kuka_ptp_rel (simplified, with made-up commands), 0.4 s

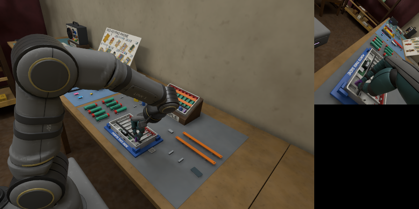R joints 26 7 18 117 34 69 -111, 368 48 58, -10 -3 -99, 3 100 -4, 0, tips 13 32 104, 14 47 105, 6 38 53. Torso joints 470. Base. Camera 52 -359 508, 60 61 -52, 73 -68 6

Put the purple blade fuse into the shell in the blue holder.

PTP_REL {A1 -0.19, A2 1.12, A3 -0.02, A4 2.17, A5 0.13, A6 -3.16, A7 -1.40}
